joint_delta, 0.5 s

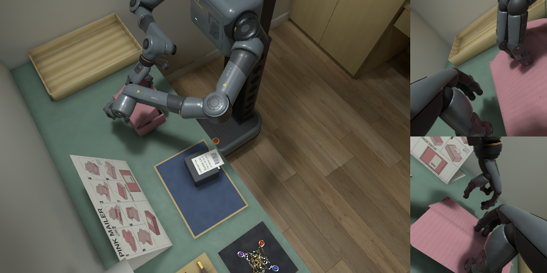R joints 35 39 -62 130 14 -96 77, 458 -27 917, -1 0 -100, 100 2 -1, 54, tips 17 12 123, 27 82 125, 6 82 125, -16 82 121. L joints 65 45 -72 91 88 -47 -19, 604 22 886, -1 2 -100, -31 95 2, 53, tips 17 -12 124, 27 -81 125, 6 -82 124, -13 -40 67. Torso joints 665. Base. Camera 685 800 2063, -25 -37 -90, -82 57 -1

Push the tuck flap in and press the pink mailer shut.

R499501499499498503500499t500501500i500500500r500500500 L494395474395519502387501t500500500i500500500r500500500 T501 B500500500
